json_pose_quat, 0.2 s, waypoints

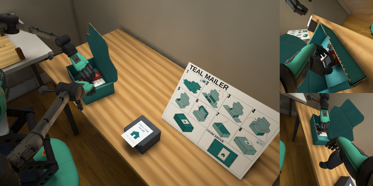R 385 -164 150, 5 7 -100, 54 84 9, 62, tips 15 8 125, 21 86 126, 4 86 125, -12 86 122, -28 88 109. L 473 105 40, 33 0 -95, -5 100 -2, 54, tips 14 -13 124, 21 -83 125, 4 -81 125, -13 -81 121, -28 -82 109. Base. Camera 299 -819 848, 34 60 -73, 87 -49 0
{"right": {"position": [0.385, -0.164, 0.150], "rotation": [0.012, 0.281, 0.959, 0.041], "gripper": 0.062, "thumb": [0.015, 0.008, 0.125], "index": [0.021, 0.086, 0.126], "middle": [0.004, 0.086, 0.125], "ring": [-0.012, 0.086, 0.122], "little": [-0.028, 0.088, 0.109]}, "left": {"position": [0.473, 0.105, 0.040], "rotation": [0.165, -0.026, 0.986, -0.006], "gripper": 0.054, "thumb": [0.014, -0.013, 0.124], "index": [0.021, -0.083, 0.125], "middle": [0.004, -0.081, 0.125], "ring": [-0.013, -0.081, 0.121], "little": [-0.028, -0.082, 0.109]}, "base": [0.000, 0.000, 0.000]}

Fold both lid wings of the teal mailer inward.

{"right": {"gripper": 0.064, "middle": [0.004, 0.085, 0.125]}, "left": {"position": [0.473, 0.105, 0.041], "rotation": [0.166, -0.031, 0.986, -0.007], "gripper": 0.053, "thumb": [0.015, -0.012, 0.124], "index": [0.021, -0.081, 0.125], "ring": [-0.013, -0.081, 0.122], "little": [-0.028, -0.083, 0.109]}, "base": [0.000, 0.000, -0.001]}
